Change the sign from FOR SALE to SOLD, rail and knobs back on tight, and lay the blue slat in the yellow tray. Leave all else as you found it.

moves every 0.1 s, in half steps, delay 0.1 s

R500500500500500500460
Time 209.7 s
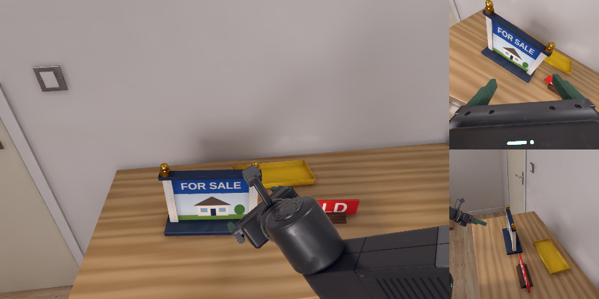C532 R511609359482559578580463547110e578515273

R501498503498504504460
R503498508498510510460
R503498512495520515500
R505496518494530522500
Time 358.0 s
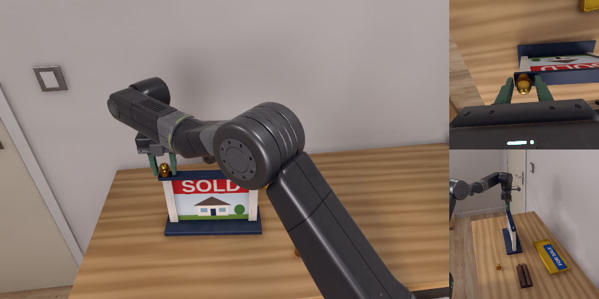C532 R454620407501600500599499511041e510553334

R501498498500430500500
hold
R504496497501532503500
R504496497501580503500
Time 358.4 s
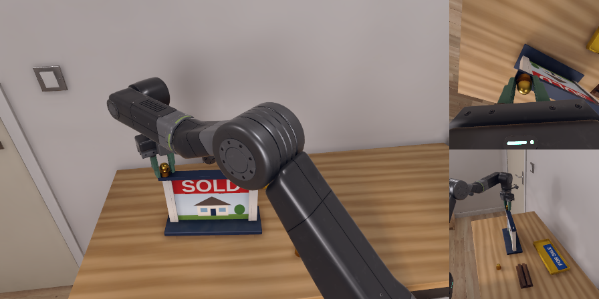C532 R454620407501600500588499548029e510553334

R502498496500604500500
R502498496500608500500
R502498496499608502500
R504498497499608502500
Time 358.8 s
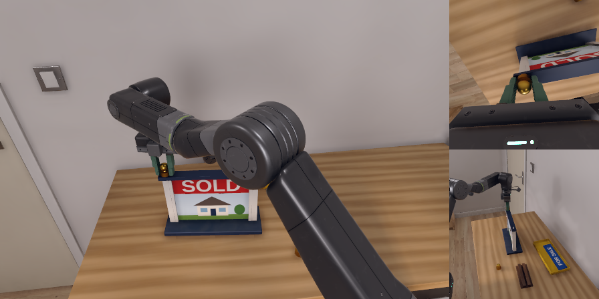C532 R454620407500600500597500476028e510552334

R504498497499608502500
R504498497500606500500
R502498496500606500500
R502498496500608500500
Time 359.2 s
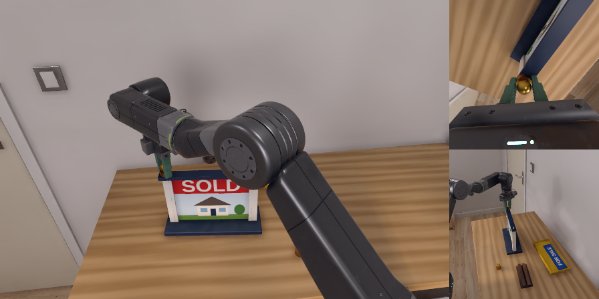C532 R454620407500600500551500414028e510552334

R502498496500608500500
R504498497500608500500
R504498497502608501500
R504498497502606501500
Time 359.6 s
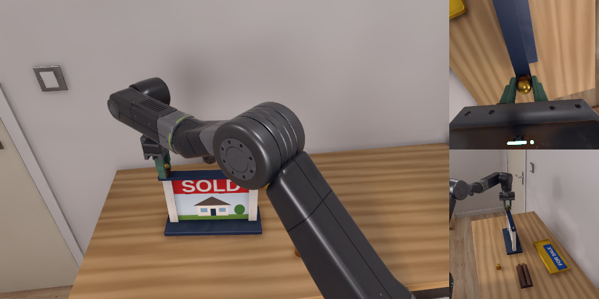C532 R454620407500600500474500403028e510552334

R504498497500606500500
R502498496500608500500
R502498496500608500500
R502498496500608500500
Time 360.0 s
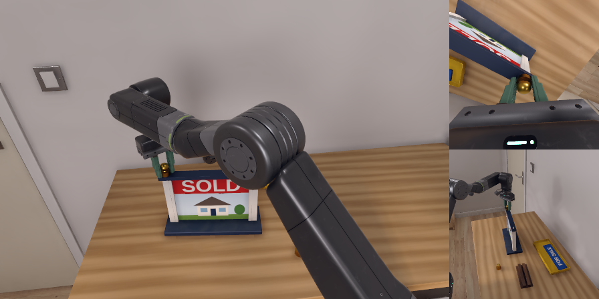C532 R454620407500600500413500450028e510552334

R502498496500608500500
R502498496500604500500
R504498497500596500500
R504498497500584500500
